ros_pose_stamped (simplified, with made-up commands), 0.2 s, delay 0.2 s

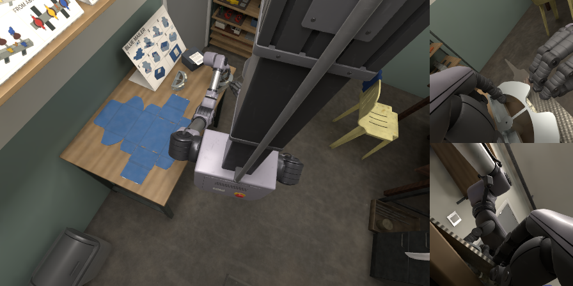R 655 74 838, 61 79 -6, -2 9 100, 0, tips 16 39 124, 21 53 125, 5 54 125, -11 54 122, -29 50 109. L 693 140 855, 1 0 -100, -76 65 -1, 52, tips 16 0 126, 24 -90 127, 5 -44 73, -11 -40 65, -27 -38 58. Base. Camera -300 98 1940, 43 -1 -90, 20 -97 10
right_pose: {position: {x: 0.6554, y: 0.0738, z: 0.8382}, orientation: {x: 0.211, y: 0.698, z: 0.640, w: 0.242}}
right_gripper: {position: 0.0000}
right_thumb: {thumb_x: 0.0155, thumb_y: 0.0389, thumb_z: 0.1236}
right_index: {index_x: 0.0210, index_y: 0.0531, index_z: 0.1248}
right_middle: {middle_x: 0.0050, middle_y: 0.0535, middle_z: 0.1248}
right_ring: {ring_x: -0.0114, ring_y: 0.0542, ring_z: 0.1216}
right_little: {little_x: -0.0286, little_y: 0.0496, little_z: 0.1094}
left_pose: {position: {x: 0.6929, y: 0.1397, z: 0.8554}, orientation: {x: -0.420, y: 0.907, z: -0.003, w: 0.005}}
left_gripper: {position: 0.0515}
left_thumb: {thumb_x: 0.0160, thumb_y: -0.0002, thumb_z: 0.1258}
left_index: {index_x: 0.0244, index_y: -0.0898, index_z: 0.1269}
left_middle: {middle_x: 0.0050, middle_y: -0.0435, middle_z: 0.0727}
left_ring: {ring_x: -0.0114, ring_y: -0.0405, ring_z: 0.0652}
left_little: {little_x: -0.0272, little_y: -0.0381, little_z: 0.0584}
base: {forward: 0.0000, left: 0.0000, turn_left: 0.000}

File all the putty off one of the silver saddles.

right_pose: {position: {x: 0.6393, y: 0.0878, z: 0.8389}, orientation: {x: 0.212, y: 0.697, z: 0.641, w: 0.241}}
right_thumb: {thumb_x: 0.0218, thumb_y: 0.0747, thumb_z: 0.1038}
right_index: {index_x: 0.0190, index_y: 0.0302, index_z: 0.1121}
right_middle: {middle_x: 0.0050, middle_y: 0.0426, middle_z: 0.1189}
right_ring: {ring_x: -0.0114, ring_y: 0.0506, ring_z: 0.1199}
right_little: {little_x: -0.0288, little_y: 0.0500, little_z: 0.1094}
left_pose: {position: {x: 0.6892, y: 0.1394, z: 0.8461}, orientation: {x: -0.417, y: 0.909, z: -0.008, w: 0.005}}
left_gripper: {position: 0.0605}
left_thumb: {thumb_x: 0.0151, thumb_y: 0.0043, thumb_z: 0.1246}
left_index: {index_x: 0.0248, index_y: -0.0968, index_z: 0.1264}
left_middle: {middle_x: 0.0050, middle_y: -0.0435, middle_z: 0.0728}
left_ring: {ring_x: -0.0114, ring_y: -0.0405, ring_z: 0.0653}
left_little: {little_x: -0.0272, little_y: -0.0381, little_z: 0.0585}
base: {forward: 0.0001, left: 0.0001, turn_left: 0.000}
